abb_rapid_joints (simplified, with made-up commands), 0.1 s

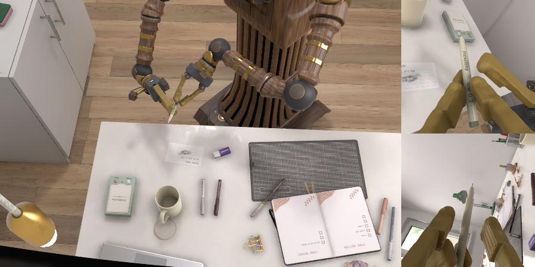R joints 82 -4 23 45 -90 75 -52, 583 83 165, 15 97 18, -6 19 -98, 33. L joints 66 30 93 116 6 87 136, 543 87 176, 87 3 -49, 38 -66 65, 8. Torso joints 382. Camera 983 791 1484, -28 -38 -88, -75 65 -5
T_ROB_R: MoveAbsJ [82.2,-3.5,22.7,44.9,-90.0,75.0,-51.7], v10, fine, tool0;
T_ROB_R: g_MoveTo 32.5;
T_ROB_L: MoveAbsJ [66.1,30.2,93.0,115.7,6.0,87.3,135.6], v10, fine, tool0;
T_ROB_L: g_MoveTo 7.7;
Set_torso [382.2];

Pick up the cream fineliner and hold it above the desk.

T_ROB_R: MoveAbsJ [81.7,-5.0,22.9,42.9,-89.5,73.9,-50.8], v100, fine, tool0;
T_ROB_L: g_MoveTo 0.0;
